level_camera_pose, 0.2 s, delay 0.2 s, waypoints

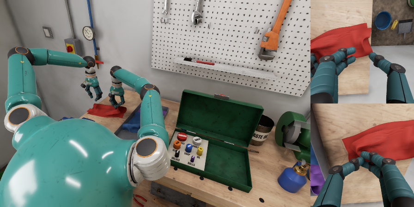R -214 605 875, -6 100 2, -95 -6 29, 0, tips 0 -2 142, 12 4 144, -12 2 144. L -368 570 908, -2 100 1, -90 -3 44, 30, tips 0 24 146, 12 -23 147, -12 -23 147. Base. Camera 665, 3 55 83, 100 -5 0
R446651469494600502405494529000t500500500i500500500m500500500 L408642477498600501410497544030t500500500i500500500m500500500 B500500500

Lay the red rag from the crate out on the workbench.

R449655466495600501405495530000t500511494i500489495m500490495 L408643477498600502410498544030m500501500
